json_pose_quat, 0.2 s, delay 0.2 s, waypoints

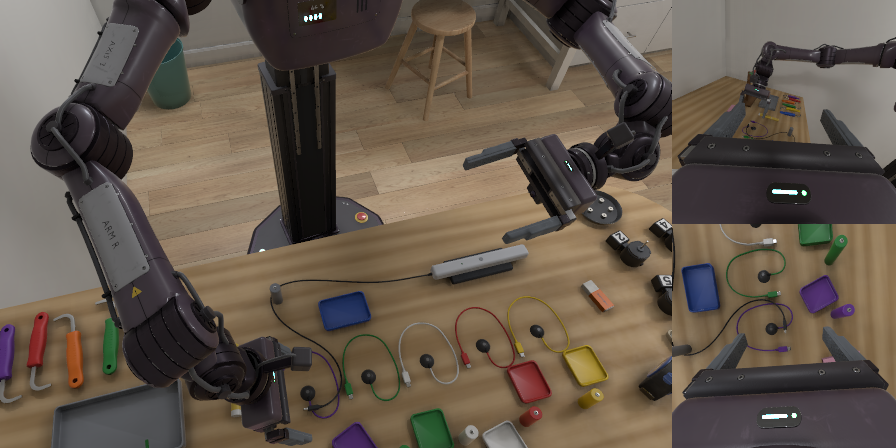R 600 -260 82, 10 40 -91, 98 -20 2, 110. L 520 71 314, -7 -99 -7, -98 6 17, 110. Base. Camera 806 -280 812, -54 22 -81, 39 92 0
{"right": {"position": [0.600, -0.260, 0.082], "rotation": [0.126, -0.754, -0.621, -0.173], "gripper": 0.110}, "left": {"position": [0.520, 0.071, 0.314], "rotation": [0.537, 0.542, -0.492, 0.420], "gripper": 0.110}, "base": [0.000, 0.000, 0.000]}

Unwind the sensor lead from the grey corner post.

{"right": {"position": [0.602, -0.251, 0.059], "gripper": 0.070}, "left": {"position": [0.520, 0.070, 0.314]}, "base": [0.001, 0.000, -0.001]}
